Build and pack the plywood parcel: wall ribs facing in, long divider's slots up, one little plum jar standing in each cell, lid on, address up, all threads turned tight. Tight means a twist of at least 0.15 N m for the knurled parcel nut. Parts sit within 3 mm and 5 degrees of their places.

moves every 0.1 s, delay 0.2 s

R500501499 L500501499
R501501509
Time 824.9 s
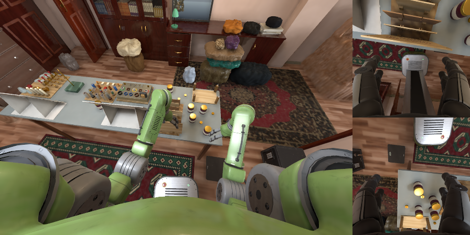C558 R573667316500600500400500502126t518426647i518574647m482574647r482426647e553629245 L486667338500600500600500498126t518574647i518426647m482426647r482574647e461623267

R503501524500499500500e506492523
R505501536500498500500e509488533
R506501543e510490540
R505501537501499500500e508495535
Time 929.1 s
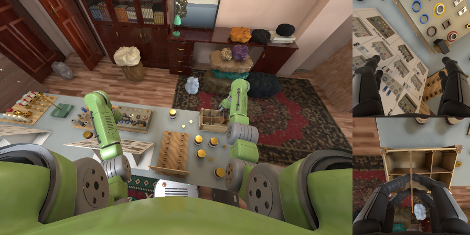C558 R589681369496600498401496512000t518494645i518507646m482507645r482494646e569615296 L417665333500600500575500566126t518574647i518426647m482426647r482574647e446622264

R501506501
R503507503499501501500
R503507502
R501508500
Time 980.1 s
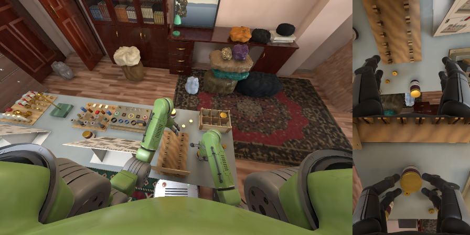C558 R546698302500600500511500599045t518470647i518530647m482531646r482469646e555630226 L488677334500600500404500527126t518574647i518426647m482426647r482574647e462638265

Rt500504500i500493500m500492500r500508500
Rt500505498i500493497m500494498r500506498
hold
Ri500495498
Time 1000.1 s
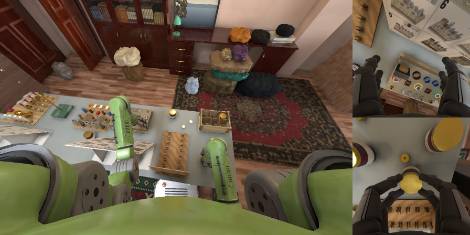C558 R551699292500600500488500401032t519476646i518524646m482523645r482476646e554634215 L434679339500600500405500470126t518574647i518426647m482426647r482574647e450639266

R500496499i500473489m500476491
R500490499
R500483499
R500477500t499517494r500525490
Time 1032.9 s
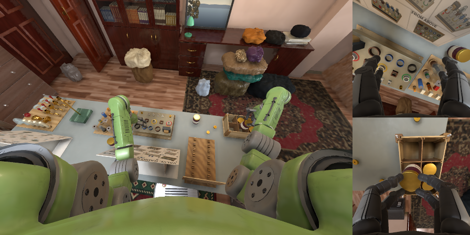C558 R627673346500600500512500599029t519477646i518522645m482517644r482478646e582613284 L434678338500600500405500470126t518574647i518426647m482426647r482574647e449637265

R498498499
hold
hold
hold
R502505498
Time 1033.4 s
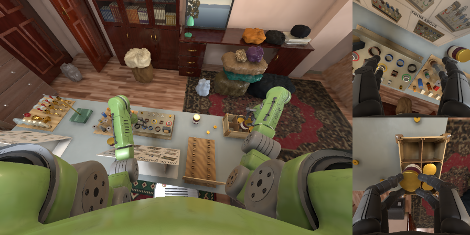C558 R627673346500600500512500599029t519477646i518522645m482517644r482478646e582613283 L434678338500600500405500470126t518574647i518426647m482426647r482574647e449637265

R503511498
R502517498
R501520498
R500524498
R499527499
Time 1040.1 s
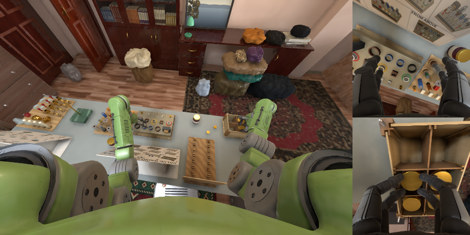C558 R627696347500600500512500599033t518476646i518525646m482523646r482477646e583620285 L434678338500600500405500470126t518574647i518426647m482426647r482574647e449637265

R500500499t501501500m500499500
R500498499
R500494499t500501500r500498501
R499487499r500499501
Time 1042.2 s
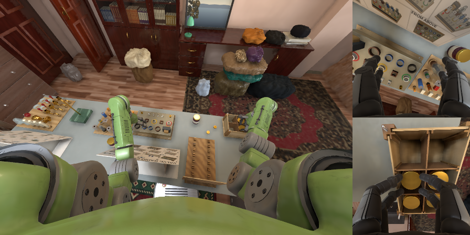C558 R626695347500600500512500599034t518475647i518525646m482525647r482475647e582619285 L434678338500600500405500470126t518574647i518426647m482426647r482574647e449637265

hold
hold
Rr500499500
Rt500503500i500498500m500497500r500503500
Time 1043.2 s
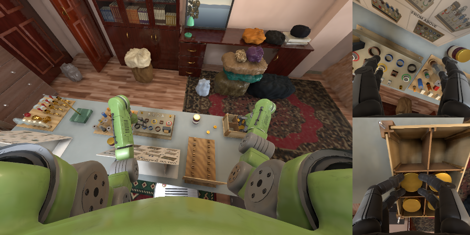C558 R627696347500600500512500599027t518480646i518522646m482522646r482478647e582620285 L434678338500600500405500470126t518574647i518426647m482426647r482574647e449637265

R499502499t500507498i500487497m500487496r500514496
Rt500508497i500486496m500485495r500515495
R499500499t500509497i500485495m500484495r500517494
R499498499t500510496i500484494m500483494r500518493
R501497499t500511496i500482493m500482493r500519493
R502498498t499512496i500481493m500480493r500521492
R502499498t499513495i500480492m500479492r500522492
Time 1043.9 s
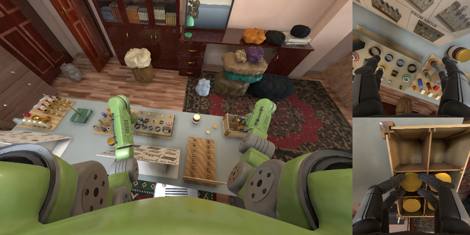C558 R626696347500600500512500599025t519481646i518522646m482521646r482478647e582619285 L434678338500600500405500470126t518574647i518426647m482426647r482574647e449637265

R500501499t499514495i500478492r500523491
Rt499515494i500477491m500477490r500524490
Ri500476490m500476490r500526489
Rt499516493i500474489m500474489r500527488
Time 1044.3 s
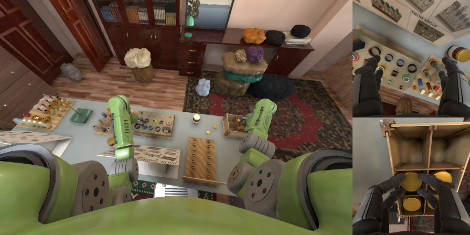C558 R627696347500600500513500599025t519481646i518522647m482521647r482479647e583619285 L434678338500600500405500470126t518574647i518426647m482426647r482574647e449637265

hold
Rm500475489r500527489
Rt499511496i500481493m500481493r500520493
Rt499502499i500493498m500494498r500507498
Rt499495501i500502500m500503500r500498500
Rt499494501i500503500m500505500r500496500
Rt499493501i500504500
Rt500497500
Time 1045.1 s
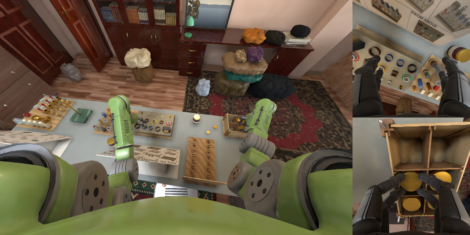C558 R627696347500600500512500599030t519477647i518523646m482522647r482477647e583619285 L434678338500600500405500470126t518574647i518426647m482426647r482574647e449637265

Ri500501500m500501500
hold
R499499499
R499497499
R500492499
R502489499
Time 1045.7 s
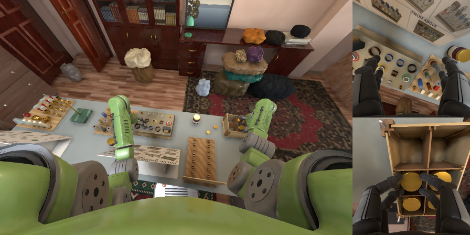C558 R627696347500600500512500599035t518475647i518526647m482525647r482475647e582619285 L434678338500600500405500470126t518574647i518426647m482426647r482574647e449637265

R513496497
R525504495
R536502495
R538495496
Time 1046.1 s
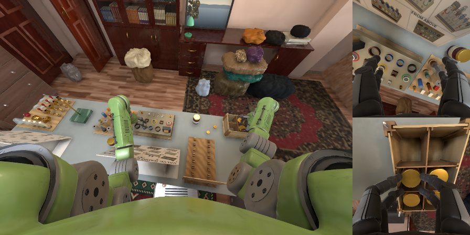C558 R631693346500600500512500599035t518475647i518526647m482525647r482475647e586618286 L434678338500600500405500470126t518574647i518426647m482426647r482574647e450637265

R530493496
R518497496
R506506497
R501512499
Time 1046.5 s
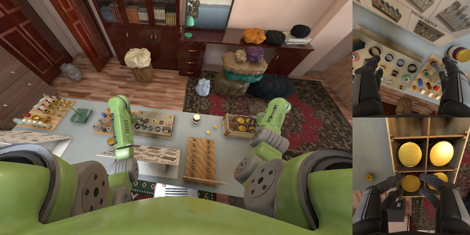C558 R643692345500600500512500599035t518475647i518526647m482525647r482475647e593613288 L434678338500600500405500470126t518574647i518426647m482426647r482574647e449637265

R499513500
R499508500
Rr500499500
hold
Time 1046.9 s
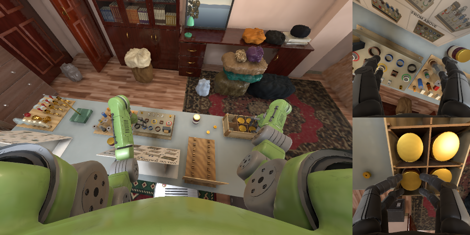C558 R645695345500600500513500599035t518475647i518526647m482525647r482476646e595613290 L434678338500600500405500470126t518574647i518426647m482426647r482574647e449637265

hold
Rt500505500i500495500m500495500r500503501
Rr500503501
Rt500505500i500495500m500495500r500498501
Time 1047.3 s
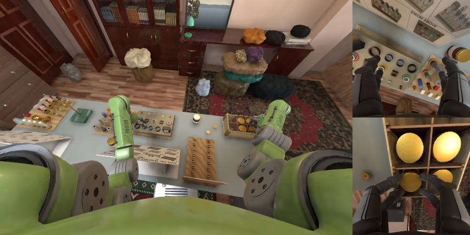C558 R645696345500600500512500599033t518476647i518524647m482524647r482477646e595613290 L434678338500600500405500470126t518574647i518426647m482426647r482574647e449637265

Rt500501500i500499500m500499500r500501500
Rt500509497i500487496m500487496r500513496
Rt500517493i500476490m500476490r500525490
Rt500519491i500471486m500471486r500530486
Rt500518492i500472487m500472487r500529487
Rt499517493i500473488m500473488
Rr500528488
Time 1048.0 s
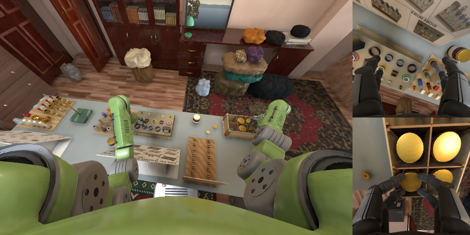C558 R645696345500600500513500599024t520481646i518521647m482521647r482478647e595613290 L434678338500600500405500470126t518574647i518426647m482426647r482574647e449637265

R500501499
R500499499
R499498499
R497498499t499516493m500474488
hold
R497500499
R499500499
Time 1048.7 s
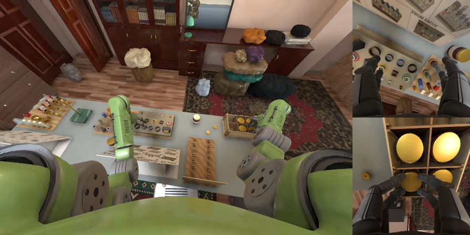C558 R644696344500600500513500599024t520481646i518521647m482521647r482478647e594614289 L434678338500600500405500470126t518574647i518426647m482426647r482574647e449637265

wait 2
Rt499514495i500476490m500476490r500525490
R499500499t499506498i500487495m500487495r500514495
Rt499497500i500499499m500500499r500502499
Rt499494501i500504500m500504500r500497500
Rt499493501i500505500m500505500r500497500
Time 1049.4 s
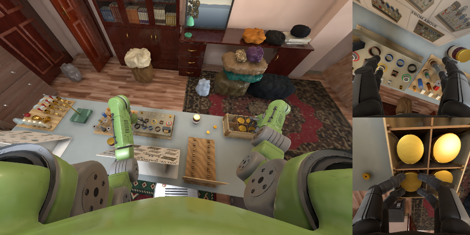C558 R644696345500600500513500599024t520481646i518521647m482521647r482478647e594614289 L434678338500600500405500470126t518574647i518426647m482426647r482574647e449637265

Rr500496500
Rt500499500i500502500r500498500
hold
R499500499
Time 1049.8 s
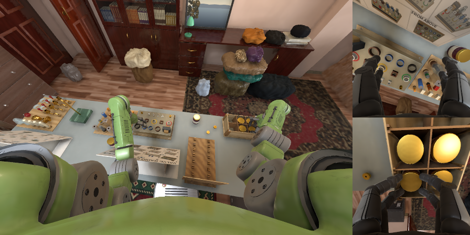C558 R644696345500600500512500599035t519475646i518526646m482525646r482475646e594614289 L434678338500600500405500470126t518574647i518426647m482426647r482574647e449637265

R499498499
R499494499
R499489499
R496492504
R489503513
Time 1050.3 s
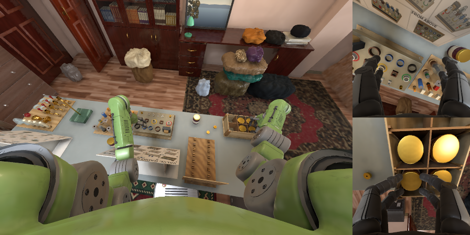C558 R644693345500600500512500599035t519475646i518526646m482525646r482475646e593613289 L434678338500600500405500470126t518574647i518426647m482426647r482574647e449637265

R481507523
R475501530
R473495532
R475493530
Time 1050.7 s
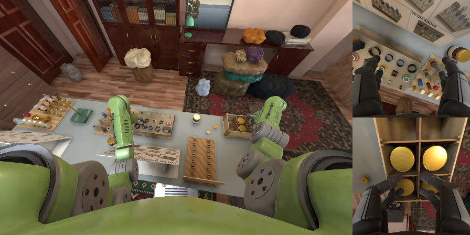C558 R639694351500600500512500599034t519475646i518525646m482525646r482475646e593612292 L434678338500600500405500470126t518574647i518426647m482426647r482574647e449637265

R480494523
R487496514
R493502506
R498510501
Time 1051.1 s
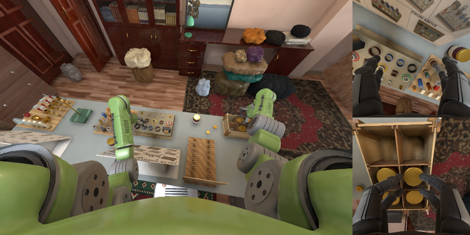C558 R630692362500600499512500599035t519475646i518525646m482525646r482475646e590608300 L434678338500600500405500470126t518574647i518426647m482426647r482574647e449637265

R499514499
R500511499
R499506500
R499502499
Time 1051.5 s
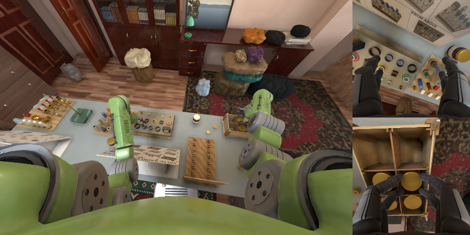C558 R629696364500600500513500599035t519475646i518525646m482525646r482475646e590607302 L434678338500600500405500470126t518574647i518426647m482426647r482574647e449637265

hold
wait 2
Rt500505500i500496500m500496500r500504500
hold
Rt500505500i500496500m500496500r500504500
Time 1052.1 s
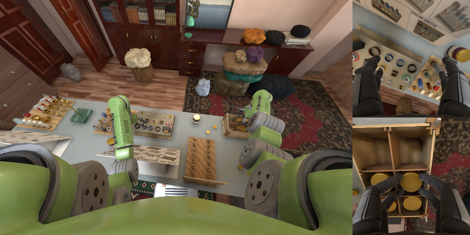C558 R629696364500600500512500599034t519475646i518525646m482525646r482476646e590607303 L434678338500600500405500470126t518574647i518426647m482426647r482574647e449637265

Rt500504499i500494499m500495499r500505499
Rt500506498i500492498m500493498r500508498
Rt500507498i500491498m500491498r500509498
Rt500506498i500490497m500490497r500511497
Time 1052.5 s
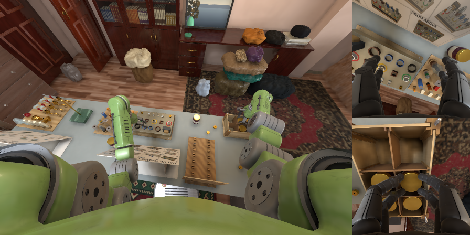C558 R629696364500600500512500599027t519480646i518522646m482521646r482478646e590607303 L434678338500600500405500470126t518574647i518426647m482426647r482574647e449637265

Rt500506498i500488496m500489496r500512496
Rt500507498i500487496m500488496r500513496
Rt500508497i500486495m500486495r500515495
R499501499t500509497i500484495m500485495r500516495
R499498499t499510497i500483494m500484494r500518494
R500497499t499511496i500482493m500482493r500519493
R501497501t499512496i500481493m500481493r500520492
R501499501t499513495i500479492m500480492r500521492
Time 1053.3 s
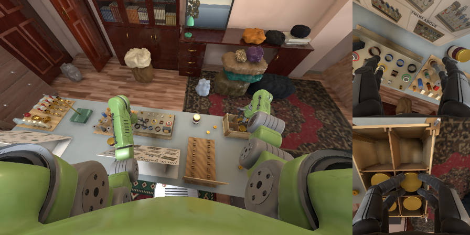C558 R629696364500600500512500599025t519481646i518521647m482521646r482478647e590607302 L434678338500600500405500470126t518574647i518426647m482426647r482574647e449637265

R500500501i500478491m500479492r500523491
R499501499t499514494i500477490m500477491r500524490
Ri500477491m500478491
Rt499511496i500482493m500482493r500519493
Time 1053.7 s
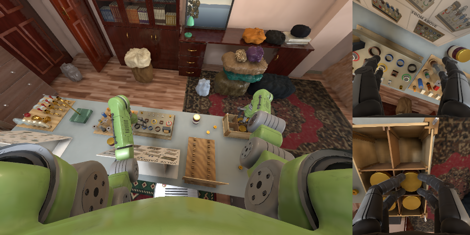C558 R629696364500600500512500599024t519481646i518521647m482521646r482478647e591606303 L434678338500600500405500470126t518574647i518426647m482426647r482574647e449637265

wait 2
Rt499509497i500484494m500484495r500517494
Rt499503498i500491497m500492497r500509497
Rt499496500i500500499m500501499r500500499
Rt499494501i500504500m500504500r500497500
Rt500494501m500505501r500497500
Rr500497500
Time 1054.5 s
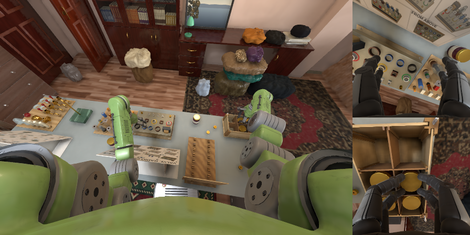C558 R629696364500600500512500599028t518478646i518522646m482522646r482478646e590606303 L434678338500600500405500470126t518574647i518426647m482426647r482574647e449637265

R500499500t500499500
R500497500
R499493500i500502500
R498487499
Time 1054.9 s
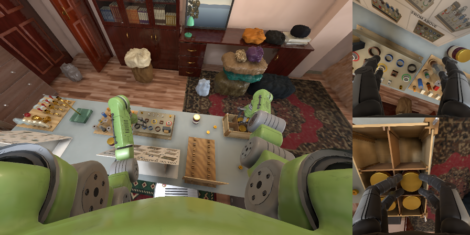C558 R630696365500600500512500599034t519475647i518524646m482524647r482475646e591606303 L434678338500600500405500470126t518574647i518426647m482426647r482574647e449637265

R491481499
R481477500i500499500e485505492
R464480502i500499500e477510491
R449486504
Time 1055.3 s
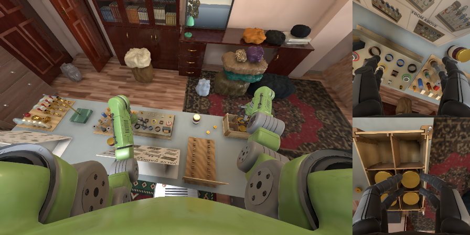C558 R626689365500600500513500599035t518475647i518526646m482525647r482475646e587608300 L434678338500600500405500470126t518574647i518426647m482426647r482574647e449637265

R439493505
R434498506
R433501507
R433503506
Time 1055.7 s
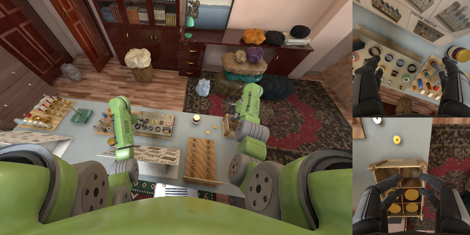C558 R604685368501600501513499599034t518475647i518525646m482525647r482475646e574613296 L434679338500600500405500470126t518574647i518426647m482426647r482574647e450638265

R434503506
R434503506
R434503506
R434503506
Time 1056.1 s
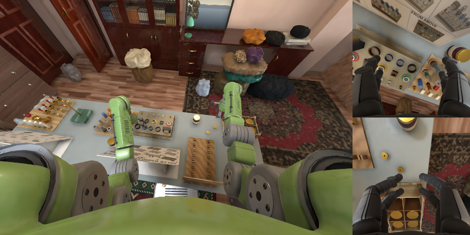C558 R580686370501600500513500599034t518475647i518525646m482525647r482475646e565615295 L434679338500600500405500470126t518574647i518426647m482426647r482574647e450638265

R438506505
R445510505
R459516503
R475521502
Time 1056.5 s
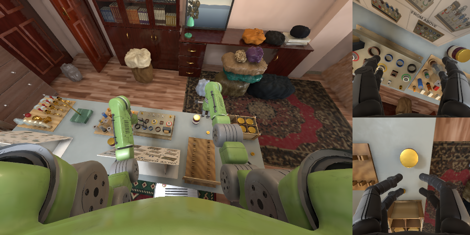C558 R554688373501600500513500599034t518475647i518525646m482525647r482475646e554614296 L434679338500600500405500470126t518574647i518426647m482426647r482574647e450638265

R489519501
R497514499
R500507499
hold
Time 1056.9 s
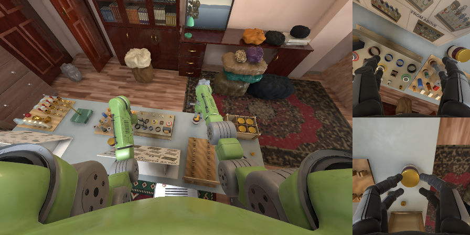C558 R545695374501600500513500599034t518475647i518525646m482525647r482475646e549615299 L434679338500600500405500470126t518574647i518426647m482426647r482574647e450638265

hold
R501501499
hold
hold
R500500499
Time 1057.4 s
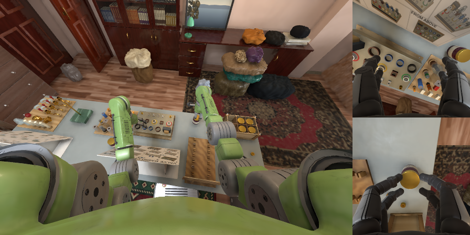C558 R545696374500600500512500599034t518475647i518525646m482525647r482475646e549616299 L434679338500600500405500470126t518574647i518426647m482426647r482574647e450638265

R500501498t500494500i500506500m500506500r500494500
R501504496t500490500i500510500m500510500r500490500
R501506496
R501505497r500495500
R500505499
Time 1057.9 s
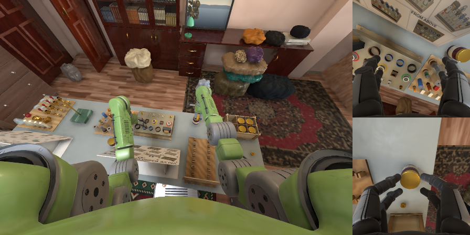C558 R545697373500600500512500599048t518467647i518531646m482532647r482468646e549616298 L434679338500600500405500470126t518574647i518426647m482426647r482574647e450638265

R501508499
R501509499
R501507499
R500503499
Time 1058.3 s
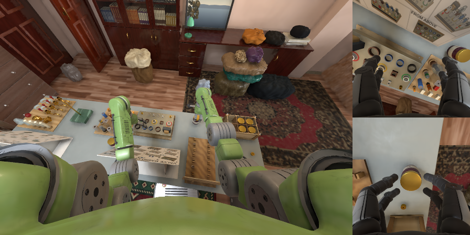C558 R545700373500600500512500599054t518465647i518534646m482535647r482465646e549617299 L434679338500600500405500470126t518574647i518426647m482426647r482574647e450638265

hold
R500501499
hold
hold
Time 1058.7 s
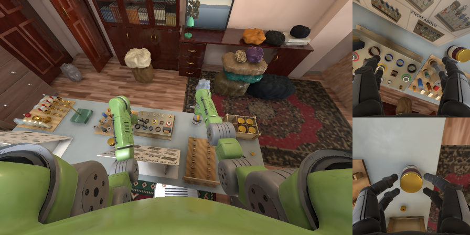C558 R545701373500600500513500599054t518465647i518535646m482535647r482465646e549617299 L434679338500600500405500470126t518574647i518426647m482426647r482574647e450638265

hold
hold
hold
R501500499
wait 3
Rt500506500i500495500m500494500r500505500
Rt500511500i500489500m500489500r500511500
Rt500512500i500488500m500488500r500512500
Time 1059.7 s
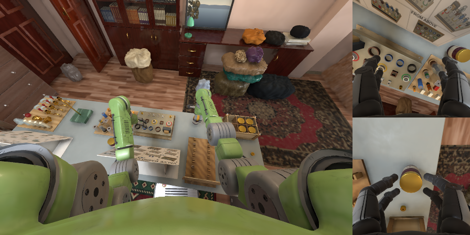C558 R545701373500600500512500599054t518465647i518534646m482535647r482465646e549617299 L434679338500600500405500470126t518574647i518426647m482426647r482574647e450638265

Rt500503500i500496500m500495499r500504500
Rt500508497i500488496m500488496r500511496
Rt500515494i500479492m500481492r500519492
Rr500518494
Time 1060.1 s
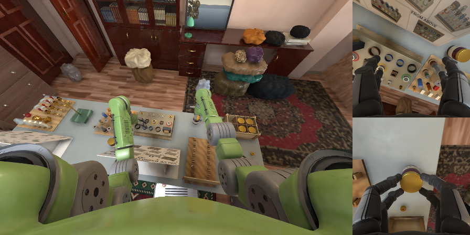C558 R545701373500600500512500599038t518473647i518527647m482525647r482475647e549617299 L434679338500600500405500470126t518574647i518426647m482426647r482574647e450638265

Ri500480493r500517494
R500497499i500479493m500483494r500517494
R500493499t499514495
R500492499
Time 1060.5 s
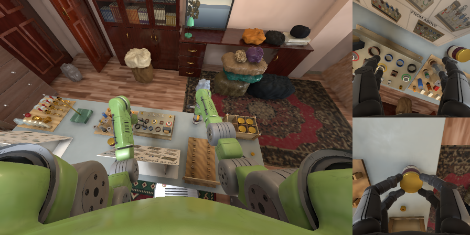C558 R545701373500600500512500599034t519475646i518525646m482522645r482477645e549617299 L434679338500600500405500470126t518574647i518426647m482426647r482574647e450638265

hold
R501498498t500515495i500477492m500481494r500519494
Rt500518494i500474490m500478492r500522492
R500499499t500520492i500471488m500475490r500526490
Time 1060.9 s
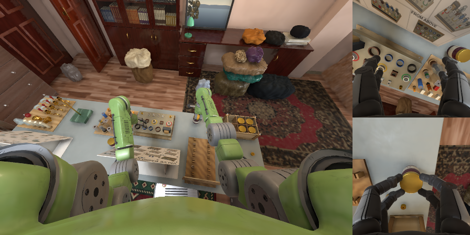C558 R545699373500600500512500599034t519475646i518525646m482522645r482477645e549617298 L434679338500600500405500470126t518574647i518426647m482426647r482574647e450638265

Rt499521492i500470487m500474489r500527489
Rr500526489
R501497499t499520493i500471488m500475490r500525490
R501493499
R500486499
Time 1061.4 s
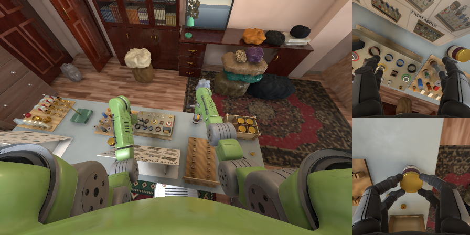C558 R545698373500600500512500599033t519476646i518524645m482522645r482478645e549617298 L434679338500600500405500470126t518574647i518426647m482426647r482574647e450638265

R500479499
R500472499t499519493i500472489m500476491r500524491e500494498
R500467499
R501463499
